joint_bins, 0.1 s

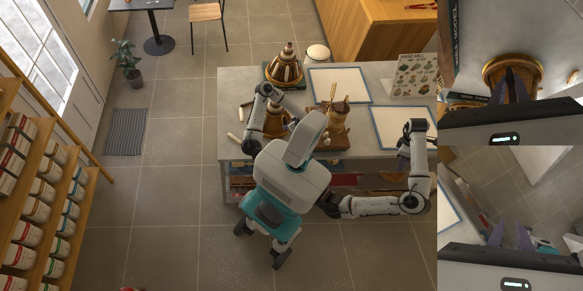R joints 161 44 -130 89 -59 115 117, 381 -365 390, 1 -26 -97, -100 -4 0, 32. L joints 121 26 -127 115 -89 89 -22, 431 251 94, 16 52 -84, -97 22 -5, 24. Torso joints 373. Base. Camera -597 -191 1565, 37 39 -85, 67 -74 -4

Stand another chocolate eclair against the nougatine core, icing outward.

128 128 128 128 128 128 128 63 125 130 126 126 125 126 125 41 128 128 128 128
